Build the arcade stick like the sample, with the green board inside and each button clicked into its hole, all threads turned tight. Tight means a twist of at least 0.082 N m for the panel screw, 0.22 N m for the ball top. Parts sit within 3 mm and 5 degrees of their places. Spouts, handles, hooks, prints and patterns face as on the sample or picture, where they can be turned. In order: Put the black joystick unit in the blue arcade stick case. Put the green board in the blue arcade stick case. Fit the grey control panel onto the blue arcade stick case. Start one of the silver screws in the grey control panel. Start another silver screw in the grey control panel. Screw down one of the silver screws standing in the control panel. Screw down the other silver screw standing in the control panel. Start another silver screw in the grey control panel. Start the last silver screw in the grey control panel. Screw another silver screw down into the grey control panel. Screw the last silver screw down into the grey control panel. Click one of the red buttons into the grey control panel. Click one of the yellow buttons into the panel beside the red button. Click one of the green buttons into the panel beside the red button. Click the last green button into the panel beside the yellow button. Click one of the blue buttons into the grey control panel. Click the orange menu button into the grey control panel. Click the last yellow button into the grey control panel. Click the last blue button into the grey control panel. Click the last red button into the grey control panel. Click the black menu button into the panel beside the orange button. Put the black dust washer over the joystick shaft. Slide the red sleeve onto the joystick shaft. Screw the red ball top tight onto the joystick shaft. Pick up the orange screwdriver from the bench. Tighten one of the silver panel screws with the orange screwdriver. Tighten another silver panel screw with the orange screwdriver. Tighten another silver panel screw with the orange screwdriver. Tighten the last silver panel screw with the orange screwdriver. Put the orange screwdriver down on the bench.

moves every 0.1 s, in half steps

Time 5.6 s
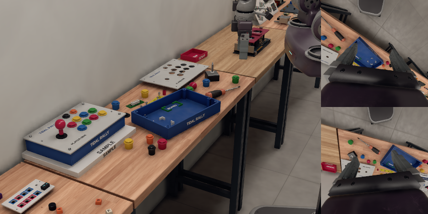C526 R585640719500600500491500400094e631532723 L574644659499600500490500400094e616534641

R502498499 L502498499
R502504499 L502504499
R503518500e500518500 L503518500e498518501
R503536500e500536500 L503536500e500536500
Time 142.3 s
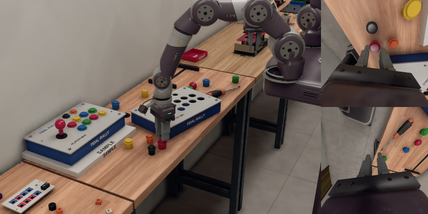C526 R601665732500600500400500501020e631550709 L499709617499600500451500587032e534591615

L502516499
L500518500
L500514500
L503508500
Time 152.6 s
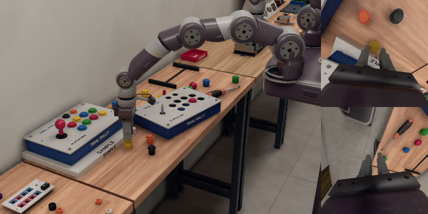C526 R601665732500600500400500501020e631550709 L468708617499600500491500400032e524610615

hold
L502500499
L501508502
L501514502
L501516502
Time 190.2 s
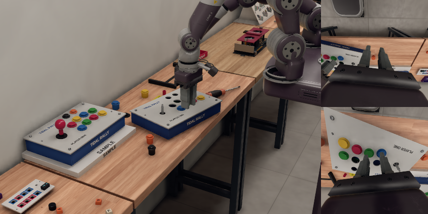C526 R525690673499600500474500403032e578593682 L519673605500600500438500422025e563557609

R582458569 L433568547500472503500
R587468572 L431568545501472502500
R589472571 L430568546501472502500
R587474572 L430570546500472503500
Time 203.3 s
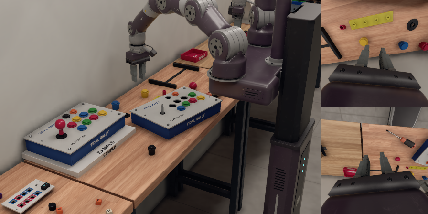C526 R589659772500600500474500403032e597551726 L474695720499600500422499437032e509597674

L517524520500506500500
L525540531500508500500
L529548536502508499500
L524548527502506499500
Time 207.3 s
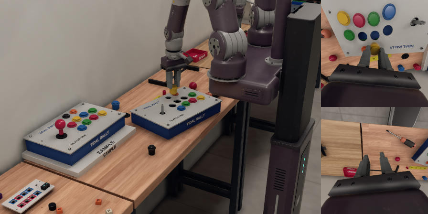C526 R588659772500600500474500403032e596552726 L512692690499600502414500450026e528572662

L522528469
L509516486
hold
hold
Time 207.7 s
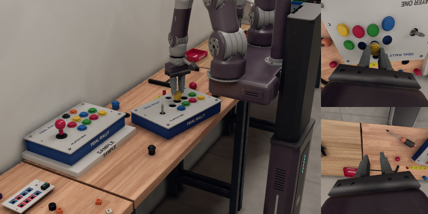C526 R588659772500600500474500403032e596551726 L515696686499600501413500451026e528574663

hold
hold
hold
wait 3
L499506498
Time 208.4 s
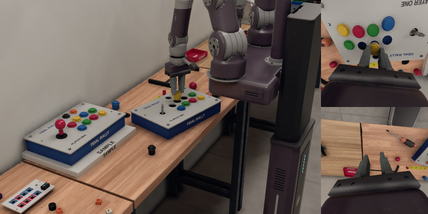C526 R588659772500600500474500403032e596551726 L515696686499600501413500451026e528574663

L499512498
L499516498
L500518497
L500520497
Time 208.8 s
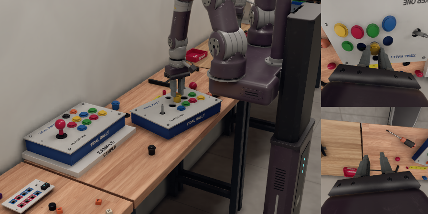C526 R588659772500600500474500403032e596551726 L515699686500600501413500451026e527576664

L500522497500500500500
L500522497
L500522497
L500522497
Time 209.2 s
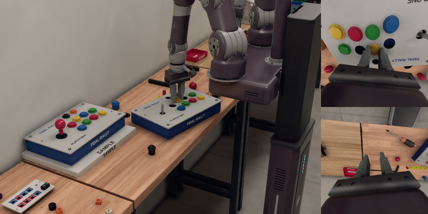C526 R588659772500600500474500403032e596551726 L515704686500600500413500451026e526580667

L500522497
L500528497
L499532496
L500532497
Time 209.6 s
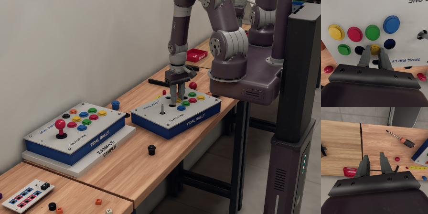C526 R589659772500600501474500403032e596551726 L515704686499600501413500451026e526581667

hold
hold
L500522497
L500510497
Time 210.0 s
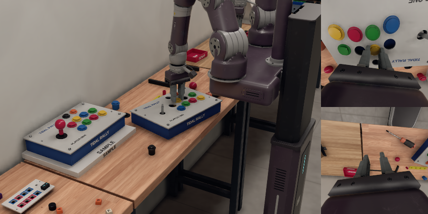C526 R589659772500600500474500403032e596552726 L515704686499600501413500451026e526581667

L500502497
L500494497
hold
L500492497
hold
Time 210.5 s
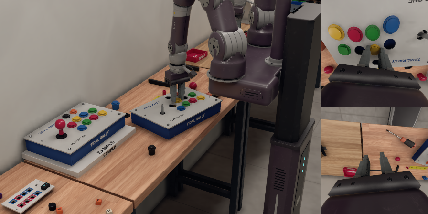C526 R588659772500600500474500403032e597552726 L515704686500600501413500451026e526581666

hold
L500492497500500500510
L500492497500500500506
hold
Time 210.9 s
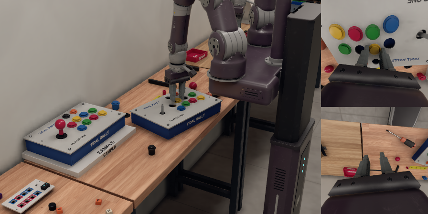C526 R588659772500600500474500403032e596551726 L515703686500600501413500451032e526580666

hold
L499494498
L499480498
L481472501500494500500
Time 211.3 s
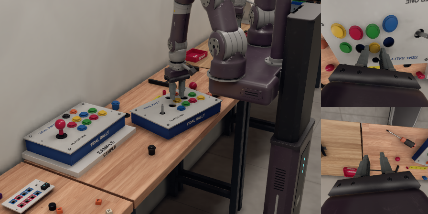C526 R588659772500600500474500403032e596551726 L515701687500600501413500450032e526578665

L450476507500486500500
L422488512500480500500
L406498517500478500500
L399506517500480500500
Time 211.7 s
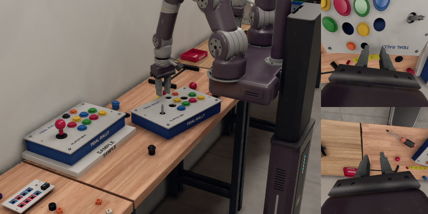C526 R588659772500600500474500403032e596551726 L498699690500600500421500438032e519579663

L399510517500480500500
L399512517500480503500
L400510519500478503500
L401510517501478502500
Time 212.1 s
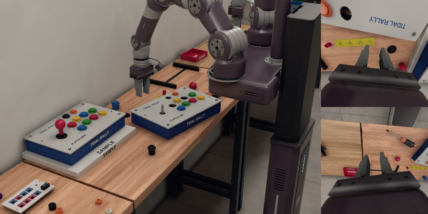C526 R588659772500600500474500403032e597551726 L476701694500600500432500427032e508587663

L399512517501480502500
L400514516500480503500
L403518516500480503500
L417522516501480502500
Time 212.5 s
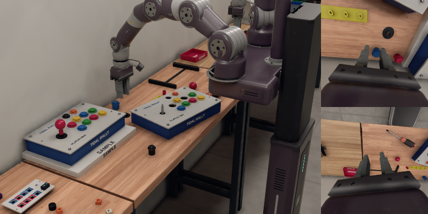C526 R588659772500600500474500403032e597551726 L456704697500600499443500418032e497600663

L441526511501482502500
L466522505501488502500
hold
L497502500
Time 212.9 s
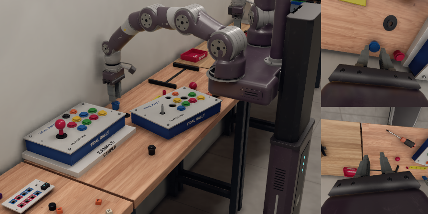C526 R588659772500600500474500403032e597551726 L449708699500600500449500414032e493610663

L502498499
hold
hold
hold
L500506497501500502500
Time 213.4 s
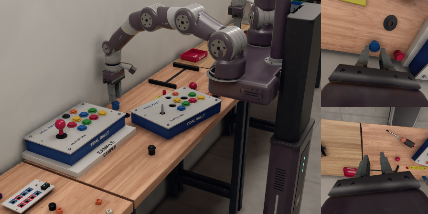C526 R588659772500600500474500403032e597551726 L449708699500600500449500414032e494610663

L502512499
L502516499
L500516500
L500516497
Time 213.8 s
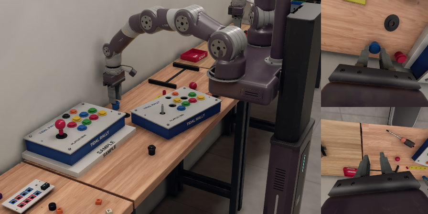C526 R588659772500600500474500403032e597551726 L449711699499600500449500414032e493613664

L500510497
L500504497
hold
hold
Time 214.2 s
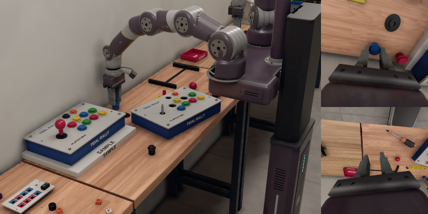C526 R588659772500600500474500403032e597551726 L449713699499600500449500414032e493614664

L502500499500500500468
hold
L502500496
hold
L502492496
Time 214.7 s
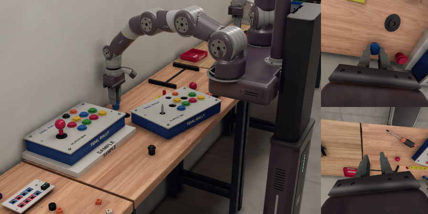C526 R588659772500600500474500403032e597551726 L449713699499600500449500414026e493614664

L503476498
L512454499500504500500
L529436496500506500500
L552432494500508500500
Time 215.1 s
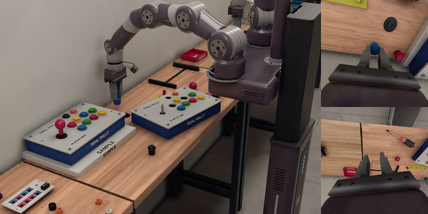C526 R588659772500600500474500403032e597551726 L452705699499600501447500415026e495605663

L579440492499510498500
L595456490499510498500
L603470489499508498500
L606480489499508498500
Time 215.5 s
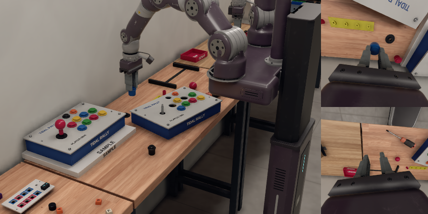C526 R588659772500600500474500403032e597551726 L470695698498600501442499419026e505588663

L606484489499510498500
L606484489500510497500
L606484489500510497500
L606486489499508498500
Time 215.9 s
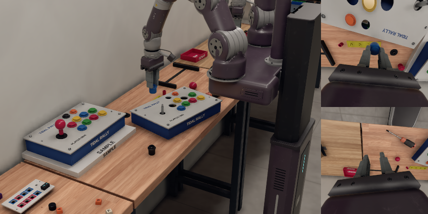C526 R588659772500600500474500403032e596551726 L492692696499600501436500423026e517578663

L608488488499508498500
L606492489500510497500
L605502491502510499500
L587514491500508500500
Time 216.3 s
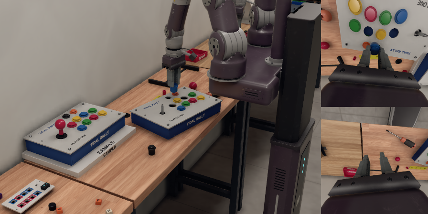C526 R588659772500600500474500403032e596551726 L515691695499600501431500427026e530573664

L560526494499508498500
L532526496500506497500
L510516497
hold
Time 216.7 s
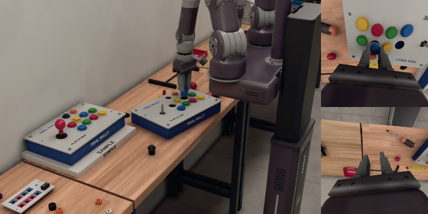C526 R588659772500600500474500403032e596551726 L523696694499600500429500430026e534575667

hold
hold
hold
L502504499
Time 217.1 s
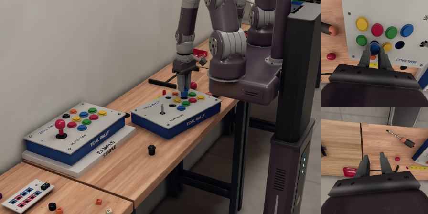C526 R588659772500600500474500403032e596551726 L523696694499600501429500430026e533575667

L499512498
L499516498
L500518497
L502520496
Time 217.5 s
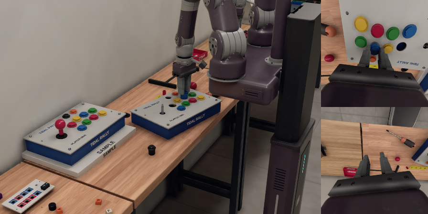C526 R588659772500600500474500403032e596551726 L523700694500600500429500430026e533578668

L500522497
L500522497
L500522497
L500522497
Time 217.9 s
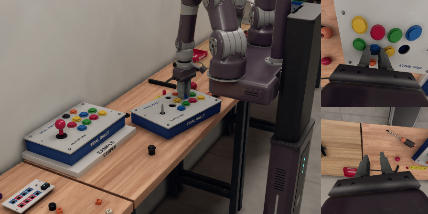C526 R588659772500600500474500403032e596551726 L523704694500600501428500430026e532581671

L500522497
L500528497
L500534497
hold
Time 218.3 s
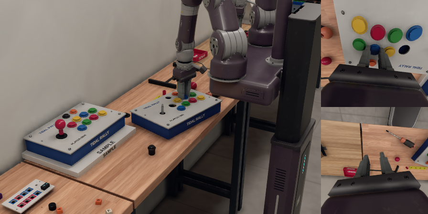C526 R589659772500600501474500403032e596551726 L523704694499600501429500430026e532582671

hold
hold
L500522497
L500512497
L502502499
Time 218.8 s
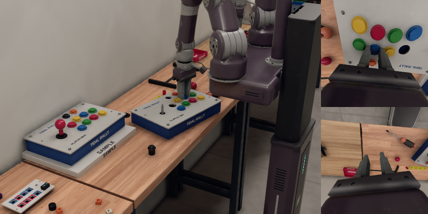C526 R589659772500600500474500403032e596552726 L523704694499600501429500430026e532582671

L502496499
L502494499
hold
hold
hold
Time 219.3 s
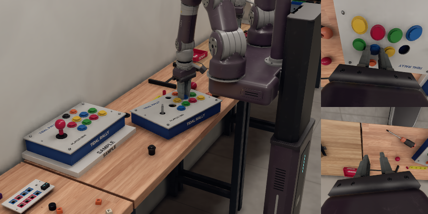C526 R588659772500600500474500403032e596551726 L523704694499600501429500430026e532582671

L502494499500500500510
L502494499500500500506
hold
hold
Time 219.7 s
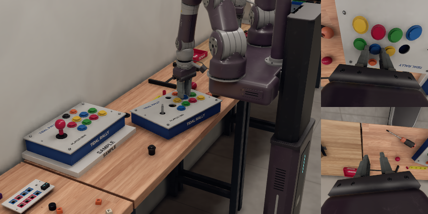C526 R589659772500600500474500403032e596551726 L523703695499600501429500430032e532581670

L499496496
L499482496501498502500
L493468498
L468462494504496505500
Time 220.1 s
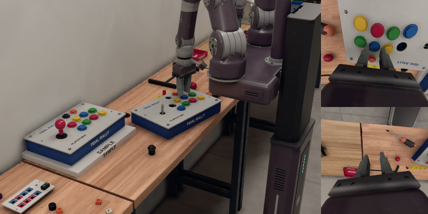C526 R588659772500600500474500403032e596551726 L522699694498600501429500429032e533578669

L437462489506494508500
L411476486506492508500
L398492485504492509500
L392504485505492511500
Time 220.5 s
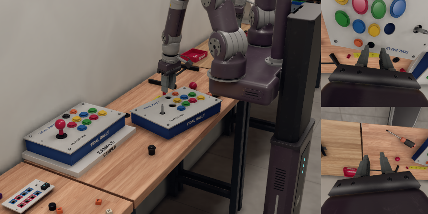C526 R588659772500600500474500403032e596551726 L503695692492600505433499425032e525575663

L392510485507492512500
L394512483505492511500
L392510485507492510500
L391510483508492511500
